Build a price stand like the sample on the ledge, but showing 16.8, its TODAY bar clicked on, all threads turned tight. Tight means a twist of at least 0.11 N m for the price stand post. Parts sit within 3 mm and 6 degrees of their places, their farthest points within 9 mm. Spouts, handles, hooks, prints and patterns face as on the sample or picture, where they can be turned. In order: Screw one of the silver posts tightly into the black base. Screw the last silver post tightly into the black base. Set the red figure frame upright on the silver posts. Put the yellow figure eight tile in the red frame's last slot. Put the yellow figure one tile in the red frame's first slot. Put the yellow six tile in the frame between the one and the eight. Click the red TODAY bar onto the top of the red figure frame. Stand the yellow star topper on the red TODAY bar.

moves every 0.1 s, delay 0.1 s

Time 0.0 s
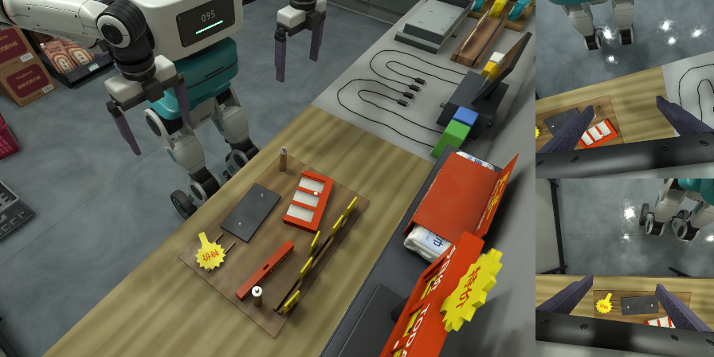C553 R438638384500600500571500570128e366571407 L520635447500600500571500570128e545585516

hold
B501500496
B504500487
B508500474
B512500461
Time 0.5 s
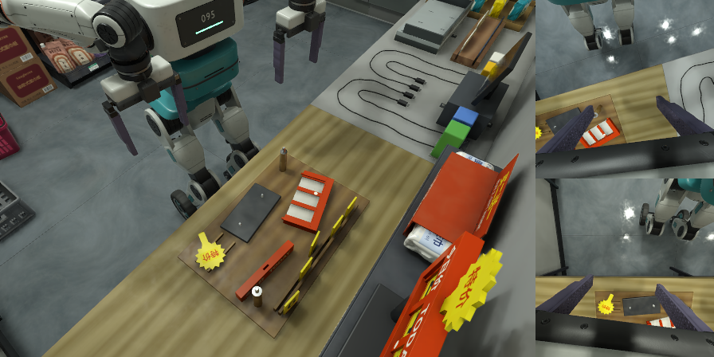C553 R435638383500600500573500568128e365571407 L519635444500600500573500568128e545585513

R499501499 B515499450
L499500499 B518499441
R499500500 B520499434
B522499429
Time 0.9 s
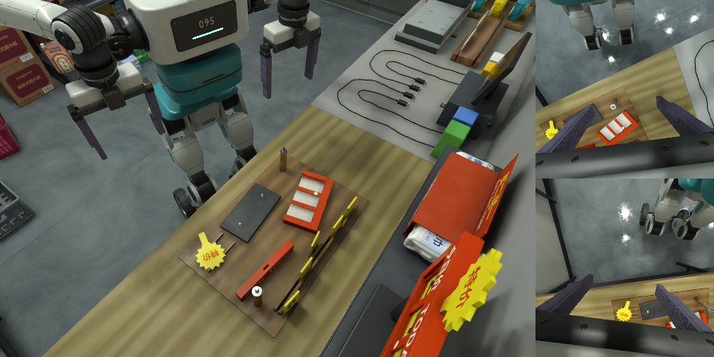C553 R419638378500600500583500556128e354572413 L511635425500600500583500556128e549585492

B522498426
R499500500 B522498425
L499500499 B522498427
B521499431
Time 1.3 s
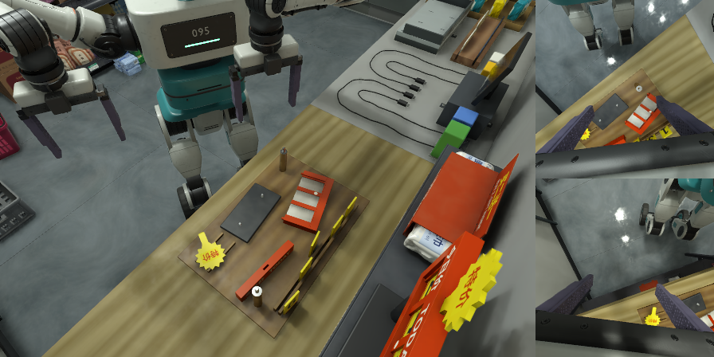C553 R395638377500600500593500535128e340572425 L496635401500600500593500536128e547585458

B519499438
L501500501 B516499447
B512499458
R501500500 B509500469
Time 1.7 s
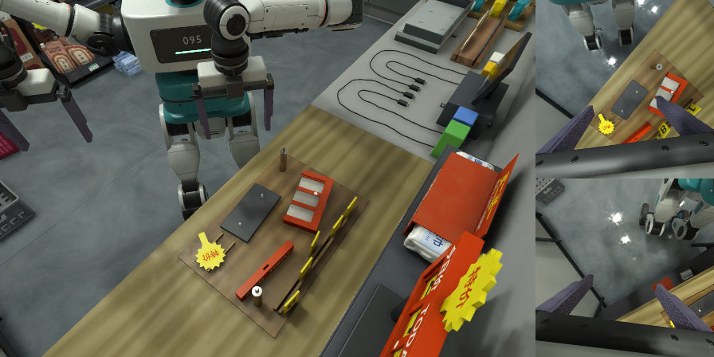C553 R378638379500600500598500520128e331572437 L481635386500600500598500520128e540585430

B505500482
B502500493
R501499500 L501500501
hold
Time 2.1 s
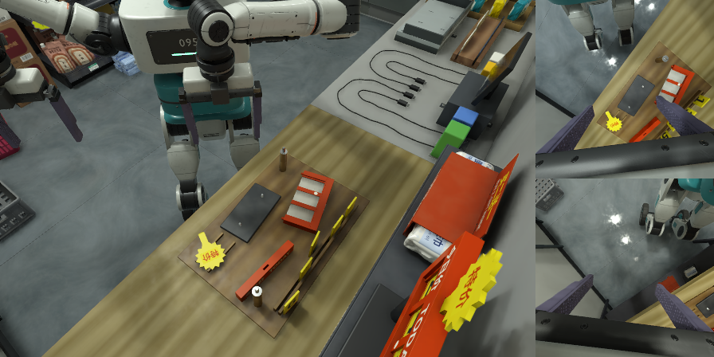C553 R372638380500600500599500513128e328572442 L475635381500600500599500513128e537585421

hold
hold
L505504504500496500460
L511509508500490500460
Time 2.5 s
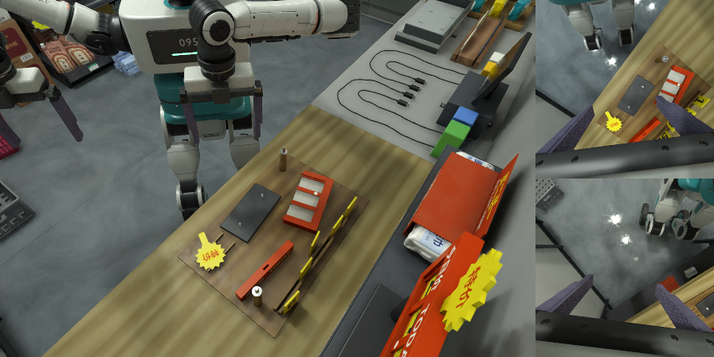C553 R372638380500600500599500514128e328571442 L476635381500600500599500514128e537585421

L516513512500479500460
L519515514500468500500
L520514515500462500460
L520514516501461500460e520498518
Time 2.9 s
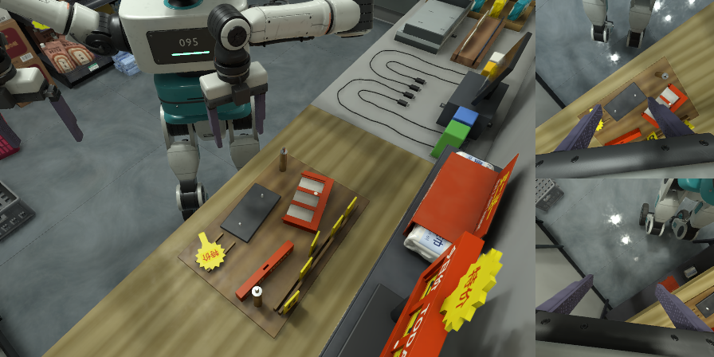C553 R372638380500600500599500513128e328571442 L483641387500600499587500550083e545586425

L520512516501461500469
L520511516500460500500
L521511516500460500500
L521510516500461500500
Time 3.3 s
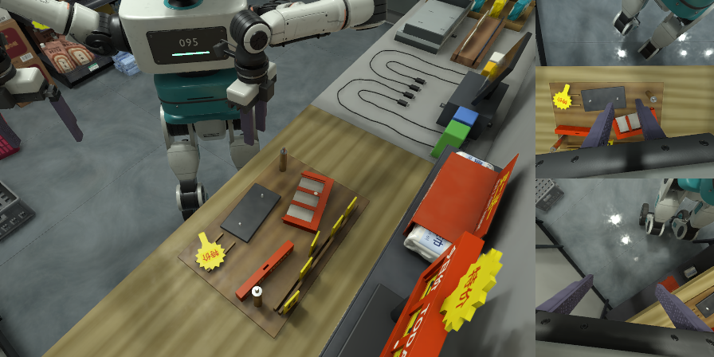C553 R372638380500600500599500513128e328572442 L492647394500600499543500590044e554586433

L521510516501461500500e517501521
L521511515501460500500e516500522
L521511515500460500500
L520512515500461500500
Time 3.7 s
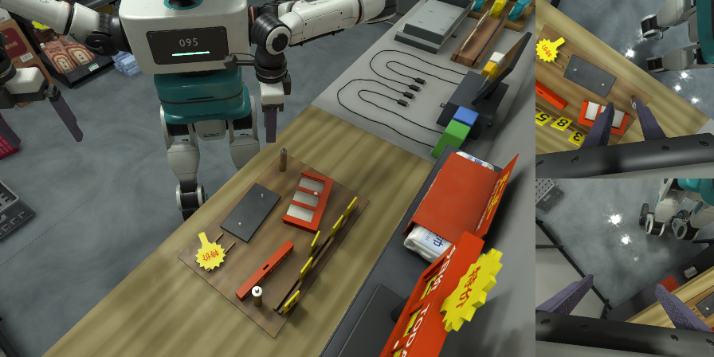C553 R372638380500600500599500513128e328572442 L502652400500600500484500599044e562587443

L518515514500461500500
L516519512500461500500
L512524509501462500500e508505512
L508527506501465500500e505505506
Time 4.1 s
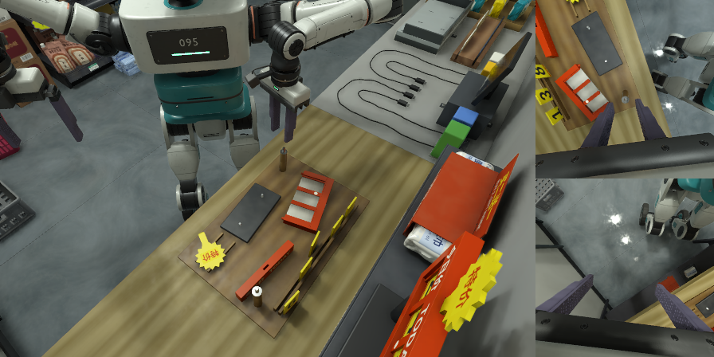C553 R372638380500600500599500513128e328572442 L509659406500600500432500573044e569591451

L504525503500477499500
L501521502500490499500
L500512500500497500500
hold
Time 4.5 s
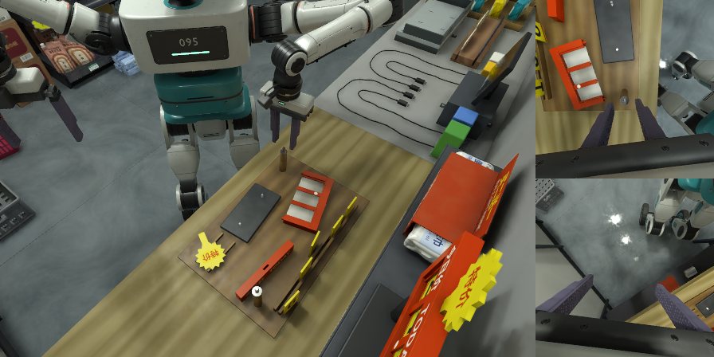C553 R372638380500600500599500513128e328571442 L511669408500600501414500551044e570593452

hold
hold
L501506500
L501514500
L500523501499500500500
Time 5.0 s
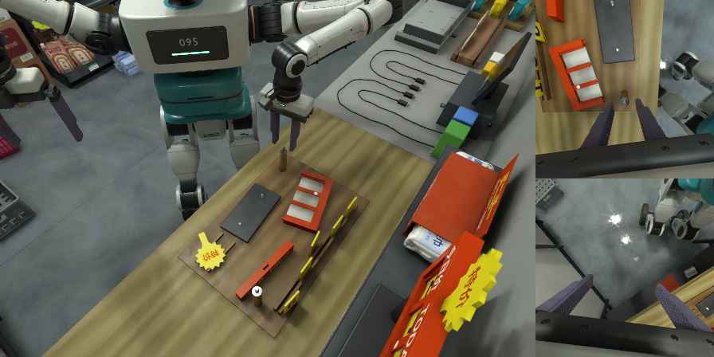C553 R372638380500600500599500513128e328571442 L511670407500600500414500551044e570594452

L500528500499500500500
L500525500
L500517500
L500508500
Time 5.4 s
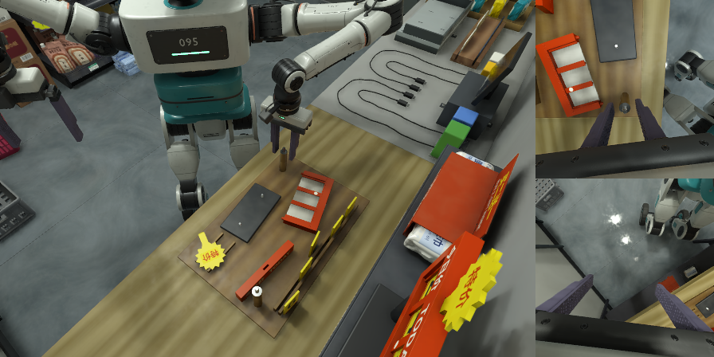C553 R372638380500600500599500513128e328571442 L511681407500600500414500551044e571598450

hold
L500500500
L500500500500500500472
hold
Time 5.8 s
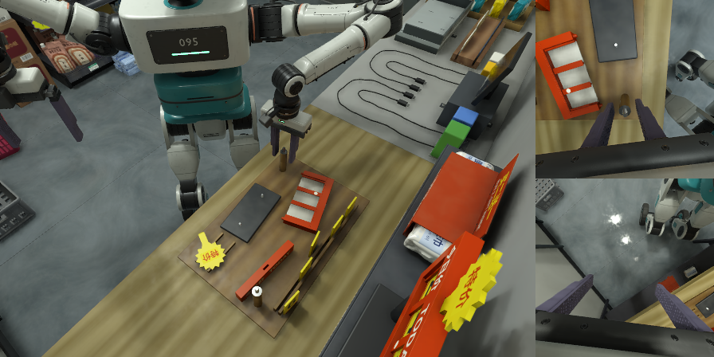C553 R372638380500600500599500513128e328571442 L511683407500600500414500551044e571599450

hold
hold
hold
hold
L500500500500500500493
hold
L500500500500500500504
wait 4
L500492500e499494502
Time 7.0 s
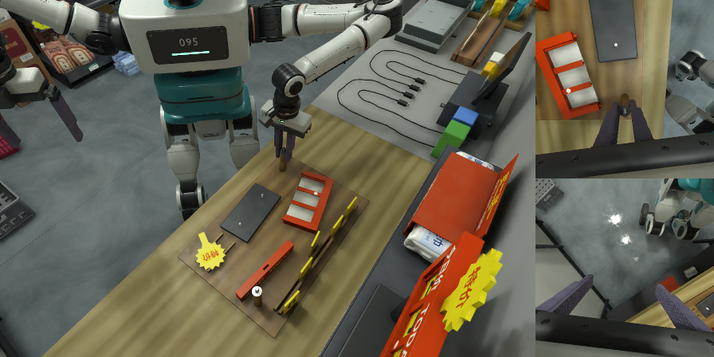C553 R372638380500600500599500513128e328571442 L511683407500600500414500551021e571599450

L500483499500498500500e499490504
L499475498500489500500
L498471497500478500500
L496475493500469500500
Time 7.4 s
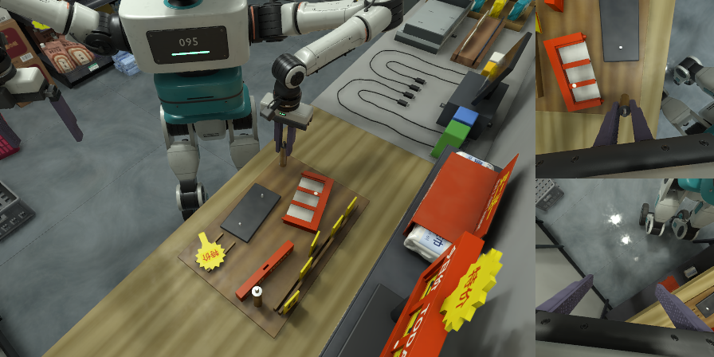C553 R372638380500600500599500513128e328571442 L511675407500600500408500540021e571596451

L494482490500464500500
L492488486500463500500e488485490
L491492484500463500500e486485488
L490495483500463500500e486488486
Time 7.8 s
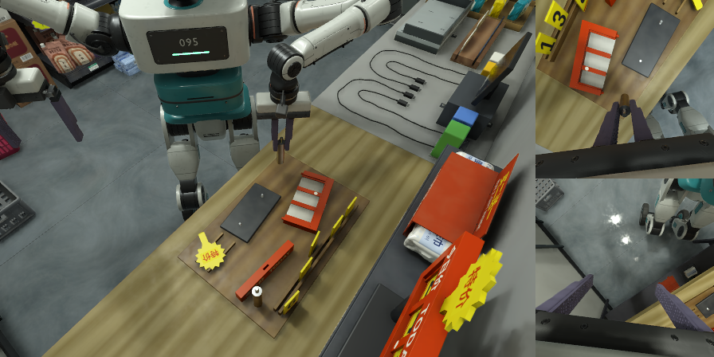C553 R372638380500600500599500513128e328571442 L508668402500600500401500487021e567590449

L490497482500463500500e486489486
L490498482499463500500e485489486
L490498482499463500500e485490487
L489498483500463501500e485490488
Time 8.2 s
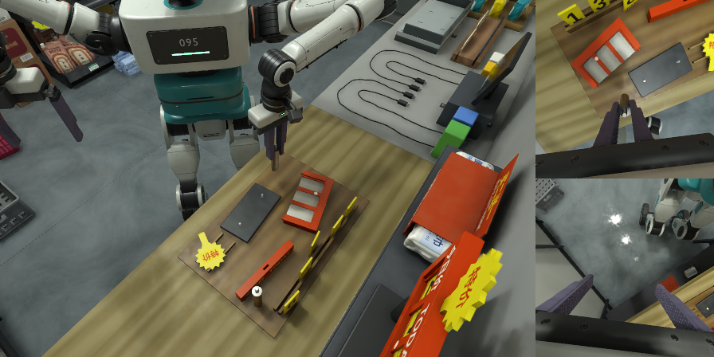C553 R372638380500600500599500514128e328571442 L504667395500600500419500442021e561585442

L490498482500463500500
L490498482499463500500
L490499483499463500500
L490502483500463500500
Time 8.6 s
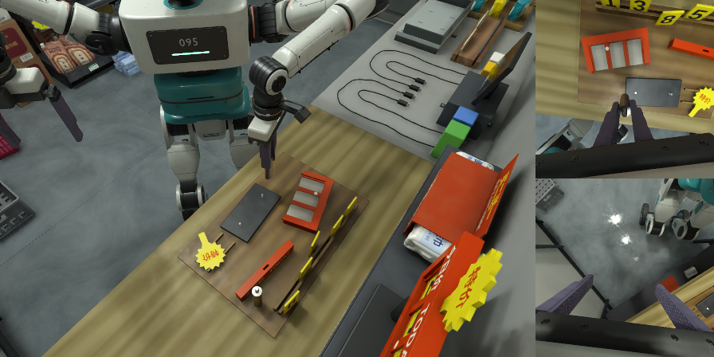C553 R372638380500600500599500513128e328571442 L499666387500600500469500405021e553581437

L491507484500463500500
L493515489500463500500
L495519493499466501500
L498520496499478501500
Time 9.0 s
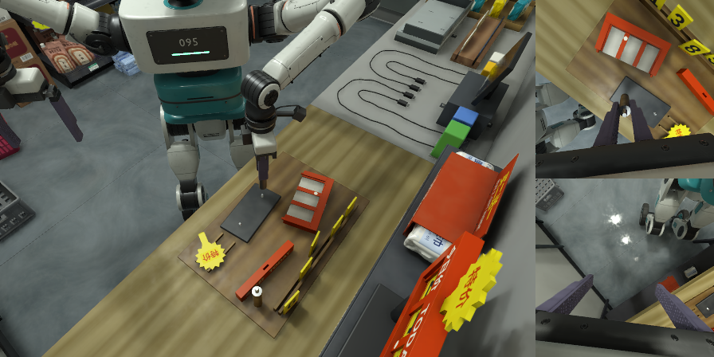C553 R372638380500600500599500513128e328571442 L495671381500600500525500403021e546579431

L500517499500490500500e495502495
L500510500
hold
hold
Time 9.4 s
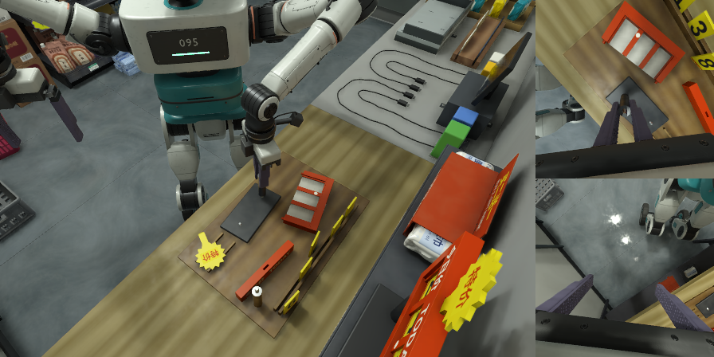C553 R372638380500600500599500513128e328572442 L495677380500600500539500408021e544580429

L500501500
L500503500
L500505500
L500506500
L500506500
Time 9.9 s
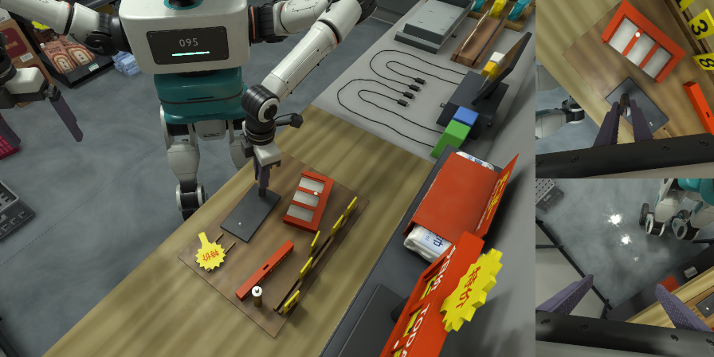C553 R372638380500600500599500513128e328572442 L495678380500600500538500408021e544581429

L500505500
hold
hold
L500501500500521500490
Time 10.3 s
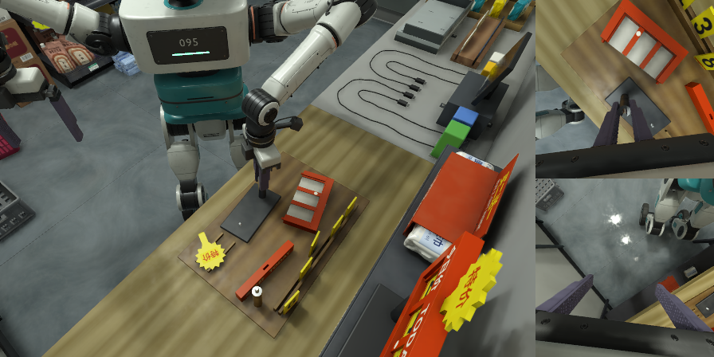C553 R372638380500600500599500513128e328571442 L495680380500600500538500408021e544582428

L500501500500543500500
L500501500499551500500
L500501500499552500500
L500501500500552500500
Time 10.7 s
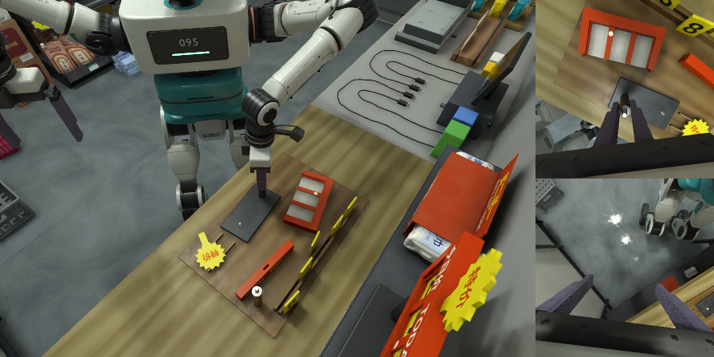C553 R372638380500600500599500513128e328572442 L495680380500600500499500400021e547585427

L500501500500552500500e505508499
L500501500500552501500
L500501500500552501500
L500501500500551500500
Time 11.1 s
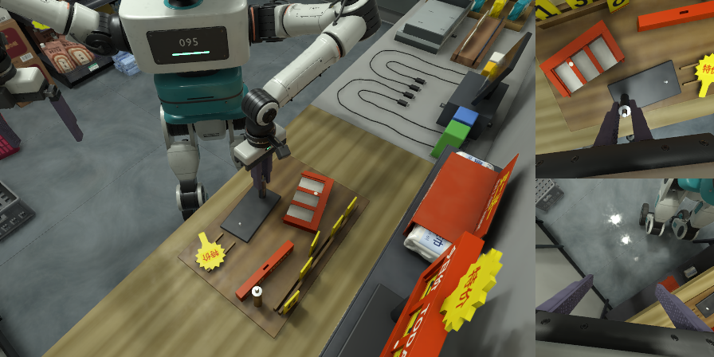C553 R372638380500600500599500513128e328571442 L495680380500600500422500438021e549589427

L500501500500551501500e504507500
L500501500500552501500
L500501500500552500500
L500501500500551501500
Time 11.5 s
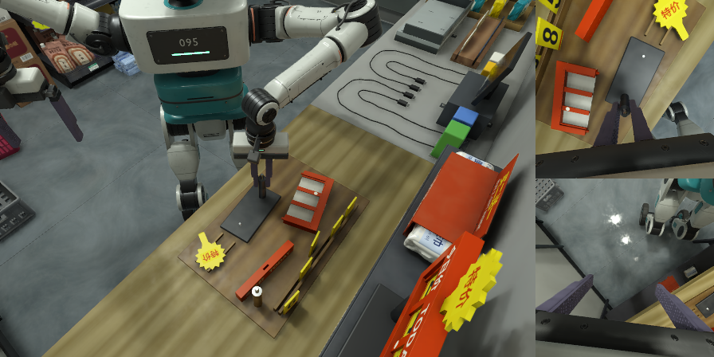C553 R372638380500600500599500513128e328572442 L495680380500600500401500511021e551593427

L500501500500551501500
L500501500500552500500e502506499
L500501500500552500500
L500501500500551500500
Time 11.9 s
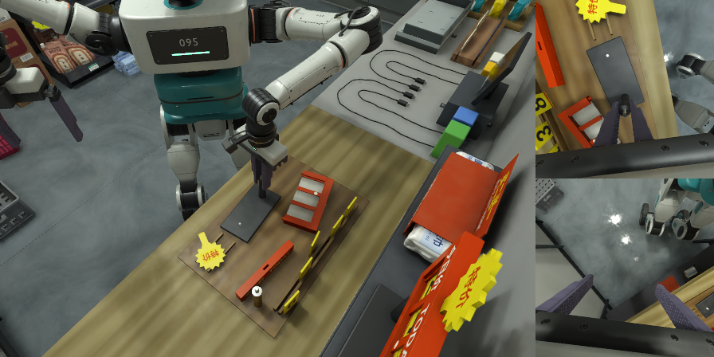C553 R372638380500600500599500513128e328571442 L495680380500600500437500578021e552596426

L500501500500551500500
L500501500500552500500e501505499
L500501499500552500500
L500501500500552500500
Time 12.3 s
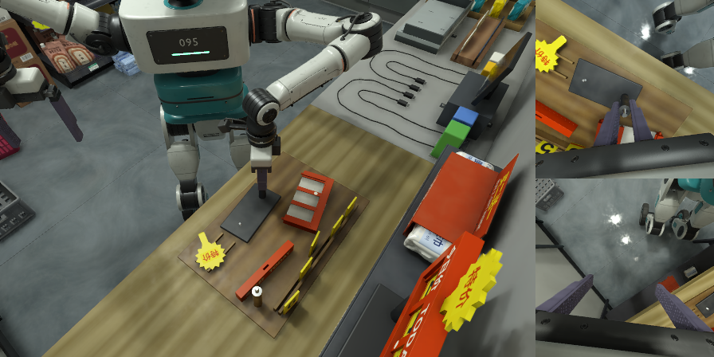C553 R372638380500600500599500513128e328571442 L495680380500600500500500600021e554599426

L500501500500551500500
L500501500500551500500e500504499
L500501500500552500500
L500501500500552500500
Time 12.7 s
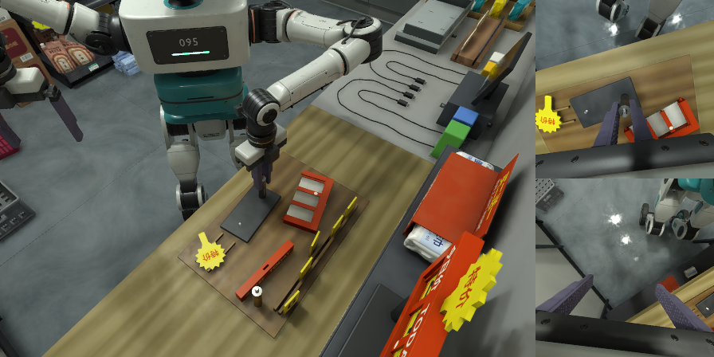C553 R372638380500600500599500513128e328571442 L495680380500600500571500571021e554602426

L500501500500551500500
L500501500500551500500e500503499
L500501500500552500500
L500501500500552500500
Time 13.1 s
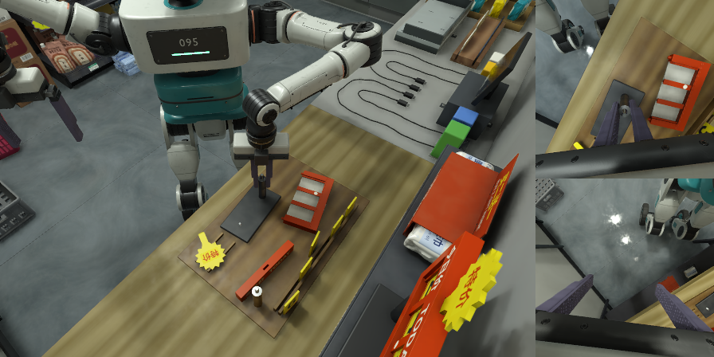C553 R372637380500600500599500513128e328571442 L495680380500600500600500491021e555604426

L500501500500548500510
L500501500500530500509
hold
hold
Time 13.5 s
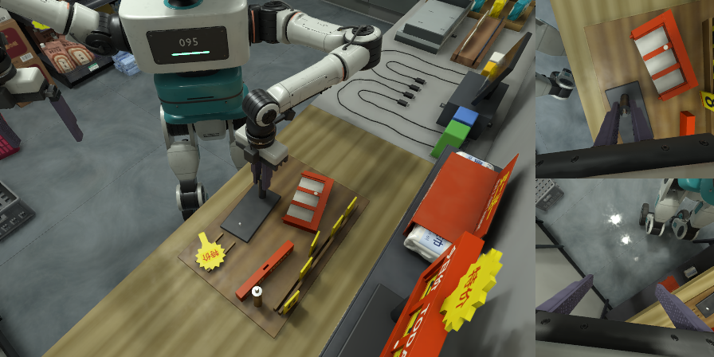C553 R372638380500600500599500513128e328571442 L495680380500600500574500432021e555606425

hold
hold
hold
hold
L500500500500479500500e498494500
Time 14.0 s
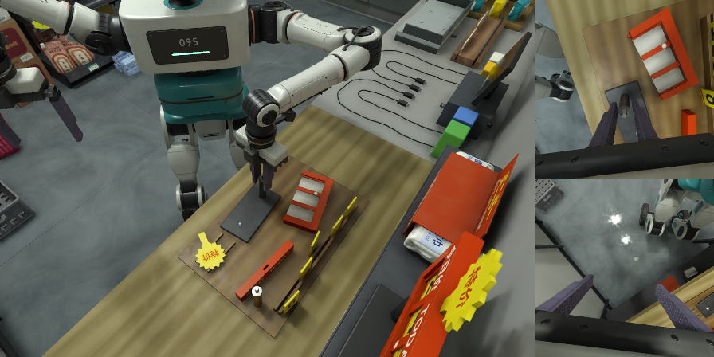C553 R372638380500600500599500513128e328571442 L495680380500600500573500432030e555606425

L500500500500457500500
L500499499500449500500
L500500500500448500500
L500500500500448500500e498494500
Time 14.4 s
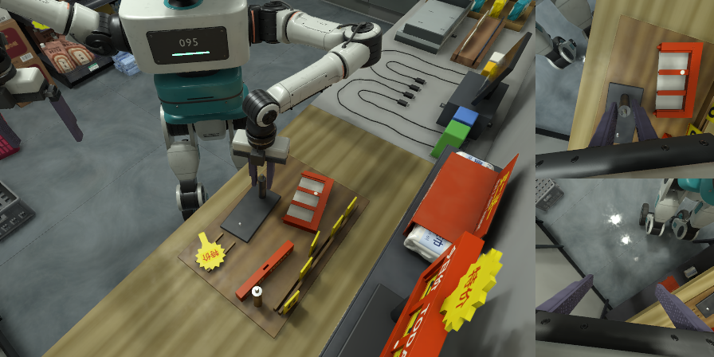C553 R372638380500600500599500513128e328572442 L495680380500600500597500476030e554604425

L500500500500449500500
L500500500500449500500
L500500500500448500500
L500500500500448500500e498494500
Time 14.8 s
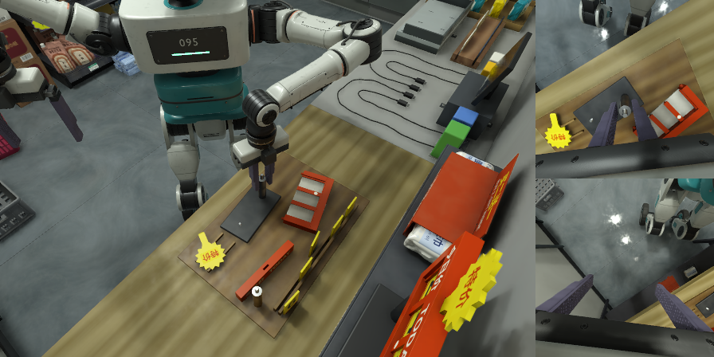C553 R372638380500600500599500513128e328571442 L495680380500600500580500560030e554602426

L500500500500449500500
L500500500500449500500
L500500501500448500500e498493501
L499500500500448500500
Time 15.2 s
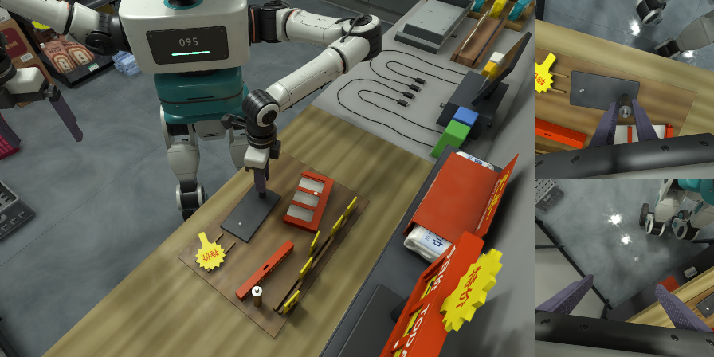C553 R372638380500600500599500513128e328571442 L495680380500600500515500599030e553600426

L500500500500449500500
L500500500500449500500e498493501
L500500500500448500500
L500500500500448500500
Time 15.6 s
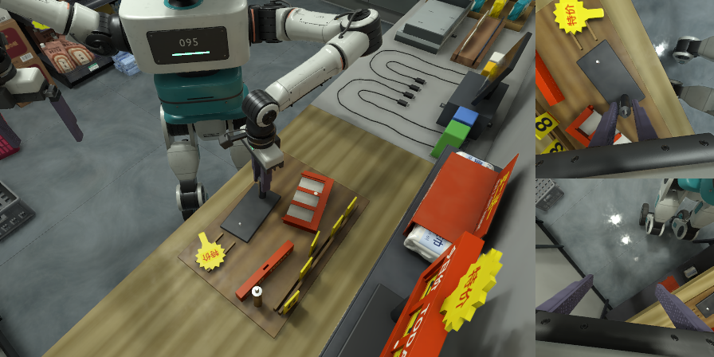C553 R372638380500600500599500513128e328571442 L495680380500600500441500581030e552597426

L500500500500449500500e498491502
L500500500500449500500
L500500500500449500500
L500500500500448500500
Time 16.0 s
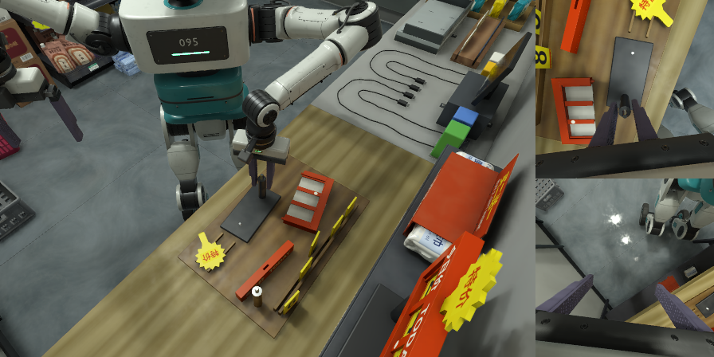C553 R372638380500600500599500513128e328571442 L495680380500600500403500525030e551594426

L500500500500448500500e495490501
L500500500500449500500
L500499500500449499500
L500500500500448499500
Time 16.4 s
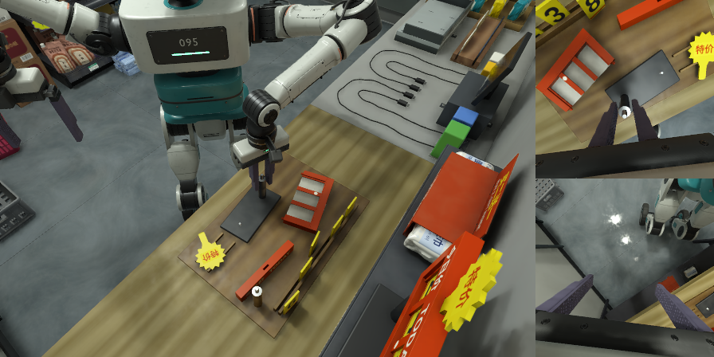C553 R372638380500600500599500513128e328571442 L495680380500600500419500441030e550590427

L500500500500448500500
L500500501500449500500e494489502
L500500500500449500500
L500500500500449500500
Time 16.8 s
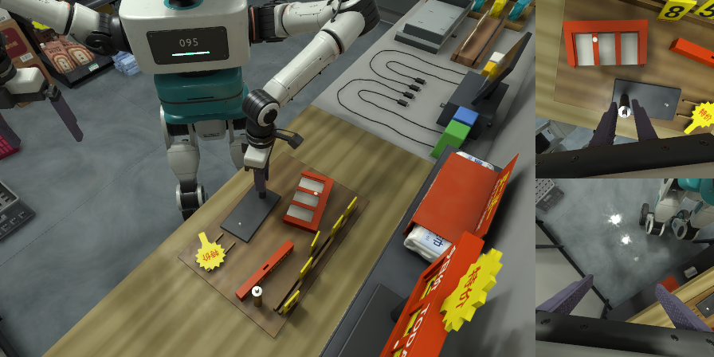C553 R372638380500600500599500513128e328572442 L495680380500600500474500403030e547586427

L500500500500452500500
L500500500500470500500
L500500500500489500500
hold
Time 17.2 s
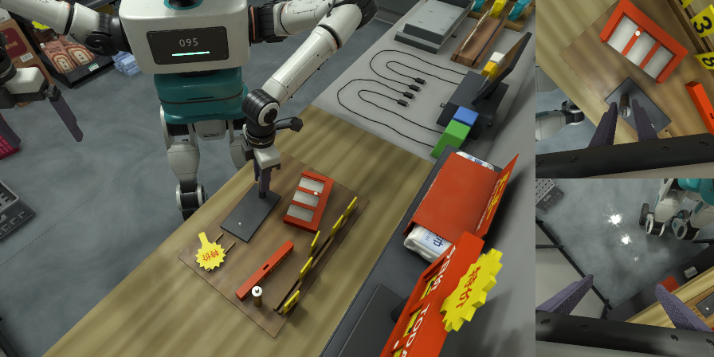C553 R372638380500600500599500513128e328572442 L495680380500600500539500408030e545583428

L500500500500501500497
L500500500500501500496
hold
hold
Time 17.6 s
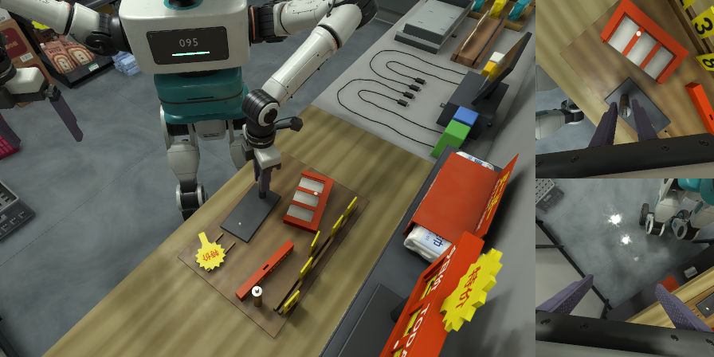C553 R372638380500600500599500513128e328572442 L495680380500600500539500408030e545583428

hold
L500500500500500500497
hold
L500500500500500500497
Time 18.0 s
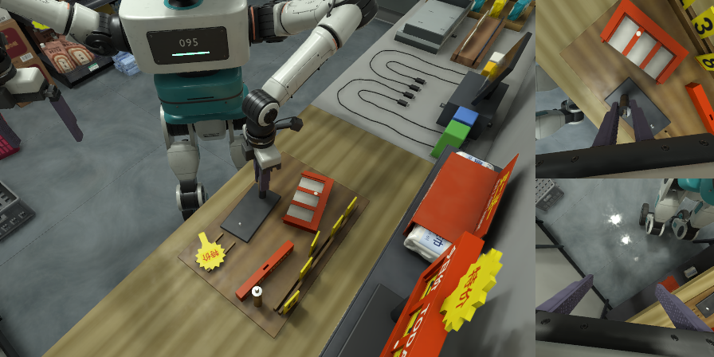C553 R372638380500600500599500513128e328572442 L495680380500600500539500408023e545583428

hold
hold
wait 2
L500500500500522500496
L500500500500543500509
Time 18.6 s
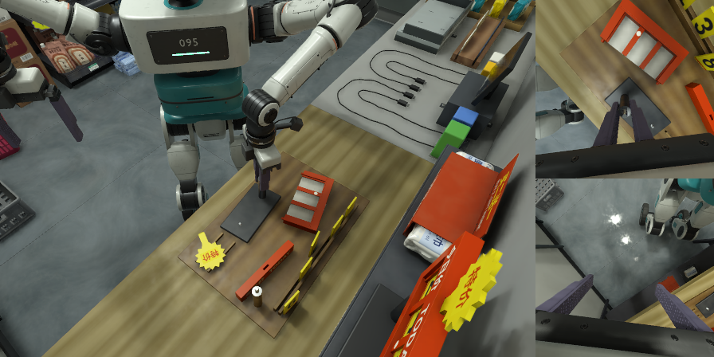C553 R372638380500600500599500513128e328572442 L495680380500600500535500406022e545583428

L500500500500551500500e506508499
L500500500500551500500
L500500500500551500500
L500500500500552500500
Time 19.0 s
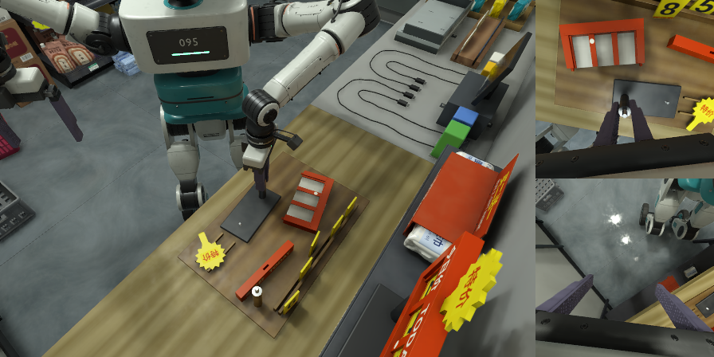C553 R372638380500600500599500513128e328571442 L495680380500600500460500408022e548587427

L500500500500552500500
L500500500500551500500
L500500500500551500500e503506499
L500500500500552500500
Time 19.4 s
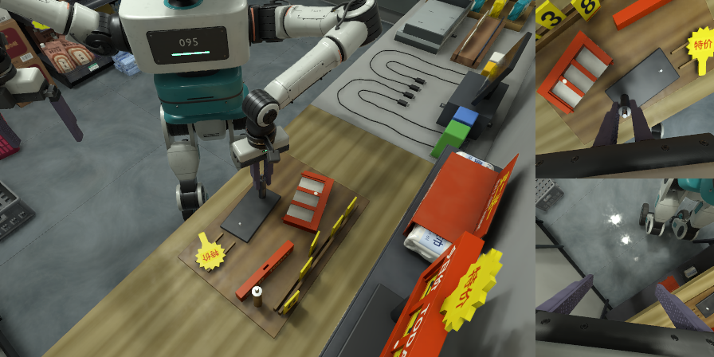C553 R372638380500600500599500513128e328571442 L495680380500600500407500463022e550592427

L500500500500552500500
L500500500500551500500
L500500500500551500500
L500500500500552500500e502505500
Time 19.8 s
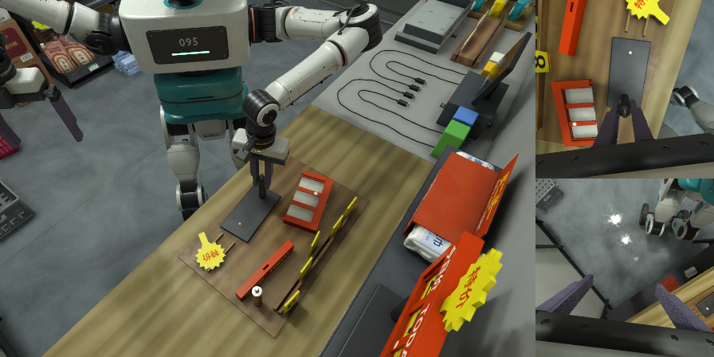C553 R372638380500600500599500513128e328571442 L495680380500600500405500530022e552595426

L500500500500552500500
L500500500500552500500
L500500500500551500500
L500500500500551500500e501504499
